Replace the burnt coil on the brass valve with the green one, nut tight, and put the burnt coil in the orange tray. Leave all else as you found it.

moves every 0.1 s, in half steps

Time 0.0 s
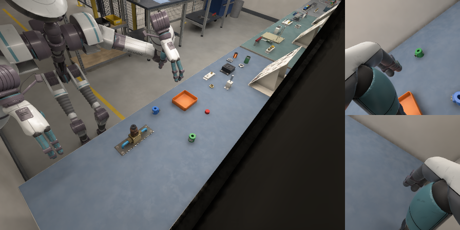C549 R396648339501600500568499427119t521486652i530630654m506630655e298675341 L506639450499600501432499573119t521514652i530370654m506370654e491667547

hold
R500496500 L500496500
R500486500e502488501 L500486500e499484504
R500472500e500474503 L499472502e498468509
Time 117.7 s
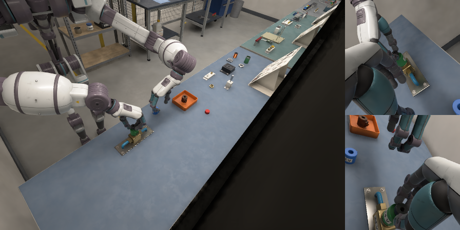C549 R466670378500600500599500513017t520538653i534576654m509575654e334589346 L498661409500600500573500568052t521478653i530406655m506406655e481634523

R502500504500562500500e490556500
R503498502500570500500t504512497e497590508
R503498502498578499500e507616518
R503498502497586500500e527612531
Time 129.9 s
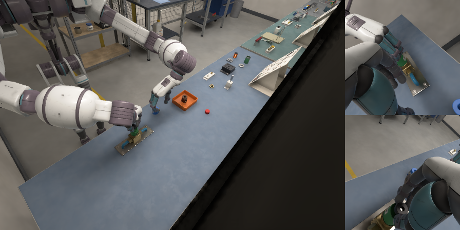C549 R467670377498600499534502594017t521539653i534577655m509576655e353604357 L498661409500600500573500568052t521478653i530406655m506406655e481634523

R499498502501592496500e404472451
R499498502501580496500
R500498500502572497500e445454473
R500498500501566498500
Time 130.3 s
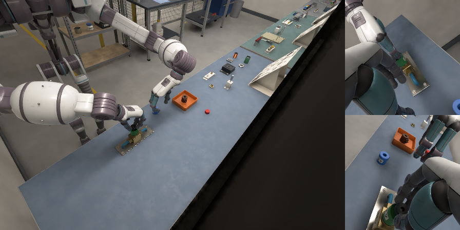C549 R466670377499600500581501559018t520538653i534577655m509576655e338597349 L498661409500600500573500568052t521478653i530406655m506406655e481634523

R500498500500564497500
R502498501500560497500
R502498501500556497500e489464494
R500498503498556499500e491502496
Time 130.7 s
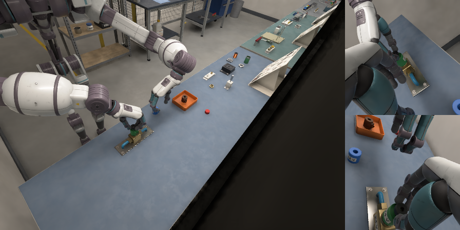C549 R466670378499600500598501519017t520538653i534577654m509575655e334588347 L498661409500600500573500568052t521478653i530406655m506406655e481634523

R500500503498558499500t503512497e490544497
R502500501500568500500e492584504
R502498501498578499500e503610515
R503498502497586500500e522616527
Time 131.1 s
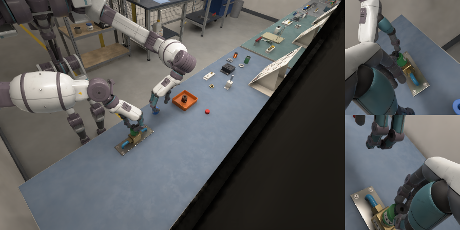C549 R466670378500600501596500473017t520538653i534576654m509575655e332602347 L498661409500600500573500568052t521478653i530406655m506406655e481634523

R503500502497594500500
R503498502496600502500
R503498502496574502500
R503498502
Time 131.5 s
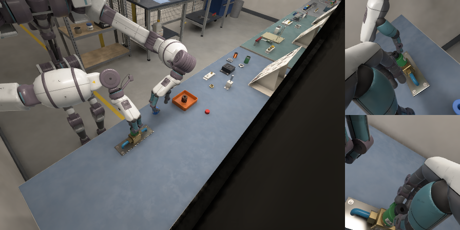C549 R466670378501600501562500422018t520537653i534576654m509575655e342614354 L498661409500600500573500568052t521478653i530406655m506406655e481634523

hold
R502498501499500502500t505513497
R500500500500500500500
hold
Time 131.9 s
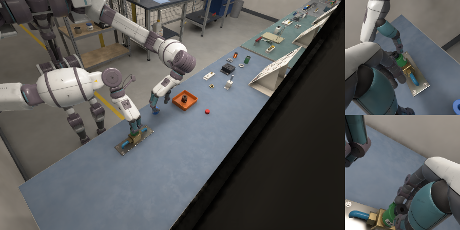C549 R466670378501600500560500420018t520537653i534576654m509575655e343614354 L498661409500600500573500568052t521478653i530406655m506406655e481634523

hold
hold
Rm500496498
Rt502506498i499498499m500498499
R503498502500498503500t500499500i500501500m500500501
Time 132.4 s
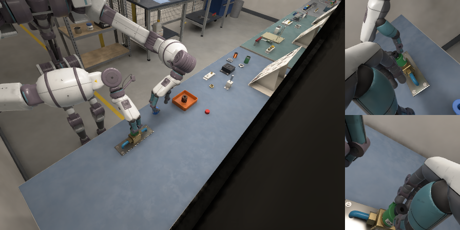C549 R466670378501600500560500420019t520537653i534576654m509575655e343615354 L498661409500600500573500568052t521478653i530406655m506406655e481634523

R503498502500496503500m500501500
R502498501499494502500
R500500500499490502500t501500500i500501500m500501499
R500500500500482500500t500499500i500502500m500501500
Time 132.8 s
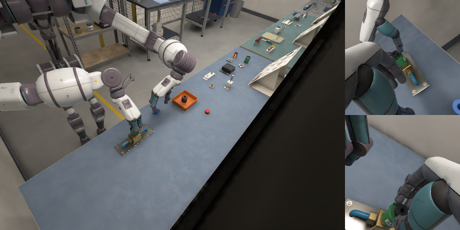C549 R467669378500600499564500423022t520535654i534577654m509577655e343614354 L498661409500600500573500568052t521478653i530406655m506406655e481634523

R500502500502454501500t500495500i500506500m500506500
R498502499502426501500t501494499i500506500m500510499e447482474
R498500496501412498500t501496499i500505500m500508499e443466472
R498498496502410497500t501500500m500503500e454452475
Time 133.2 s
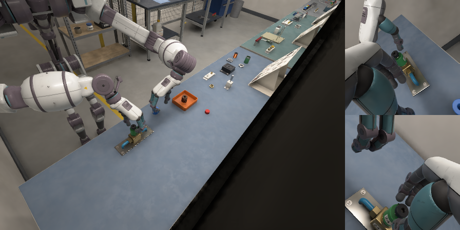C549 R467670378499600499593500464035t521530653i534584654m509586654e334610350 L498661409500600500573500568052t521478653i530406655m506406655e481634523

R500498497503414500500m500499500e474426478
R500500497503424500500e492420484
R502498497504434498500e500446493
R501498498504438498500e506476499
